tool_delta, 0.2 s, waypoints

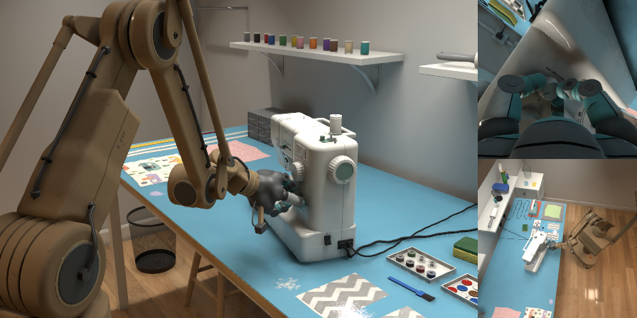R 114 462 1098, 77 50 39, -53 16 83, 23, tips 0 -29 118, 9 5 109, -23 13 118. Camera 600, -1 31 95, 100 2 0

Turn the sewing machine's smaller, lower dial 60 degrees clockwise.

R500504502487493526485t500511494i500500500m514492489
